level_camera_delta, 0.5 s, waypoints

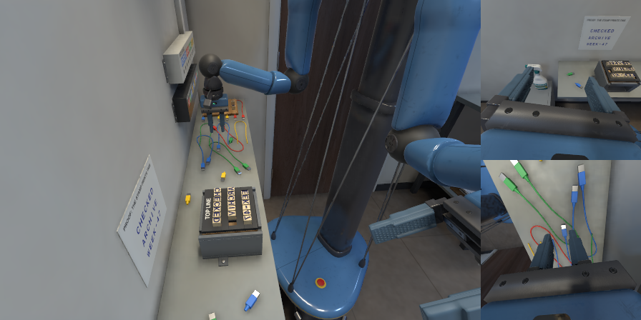R -102 437 798, 0 100 -1, -100 0 -7, 30. L 173 260 146, -91 42 -6, 1 16 99, 94. Base. Camera 552, -2 59 80, 100 3 0

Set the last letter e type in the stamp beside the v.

R486516699501500500500 L500500500 B500500500
